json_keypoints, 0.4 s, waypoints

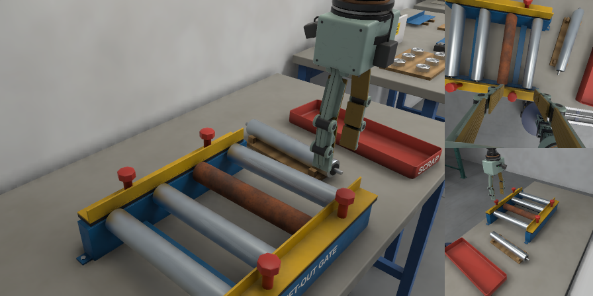R 529 379 220, 2 0 -100, 3 -100 1, 87. Base. Camera 224 1004 611, 59 -62 -51, -73 -69 -1
{"arm": {"points": [526.8, 379.4, 339.5, 528.1, 432.3, 219.3, 530.8, 325.4, 219.8]}, "base": [0.0, 0.0, 0.000]}

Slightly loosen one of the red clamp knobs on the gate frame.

{"arm": {"points": [484.2, 394.1, 339.7, 483.2, 433.0, 219.8, 485.4, 355.5, 219.7]}, "base": [-0.1, -0.2, 0.000]}
